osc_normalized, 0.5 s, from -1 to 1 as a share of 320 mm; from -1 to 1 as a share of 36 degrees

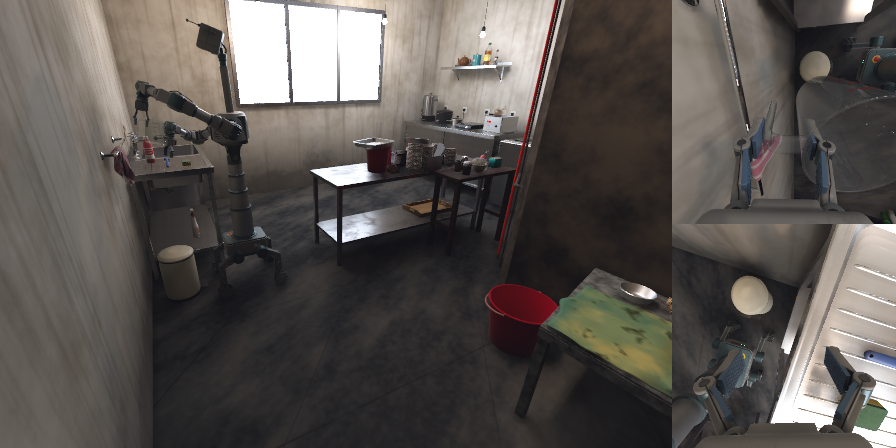R 435 -261 1019, 24 9 -97, 35 -94 1, 96. L 540 -2 1286, 25 0 -97, -97 5 -25, 48. Base. Camera 375 2455 1537, -40 -82 -40, -90 44 0

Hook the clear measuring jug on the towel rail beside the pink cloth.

[0.000, 0.000, 0.000, 0.000, 0.000, 0.000, -1.00, 0.233, -0.019, -0.020, -0.020, -0.194, 0.096, 0.19, 0.000, 0.000, 0.000]
